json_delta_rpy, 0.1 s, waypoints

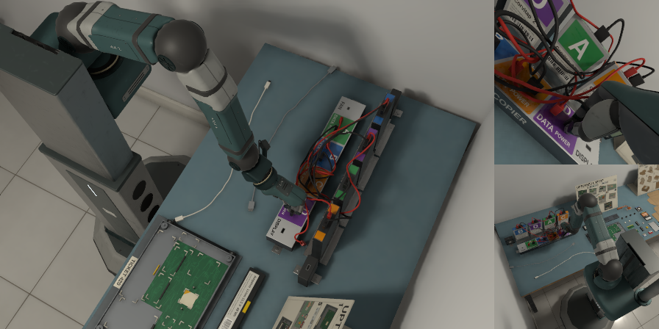R 32 -553 50, -9 -10 -99, 4 -99 10, 0, tips 15 39 125, 16 54 126, 6 45 63. Base. Camera -458 -809 1431, 36 28 -89, 49 -87 -7

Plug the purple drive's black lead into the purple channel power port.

{"arm": {"position": {"x": -0.2, "y": 0.0, "z": -0.9}, "rotation": {"roll": 0.3, "pitch": 0.1, "yaw": 0.1}, "thumb": {"thumb_x": 3.1, "thumb_y": 31.9, "thumb_z": -15.0}, "index": {"index_x": 6.0, "index_y": -33.0, "index_z": -17.0}}}
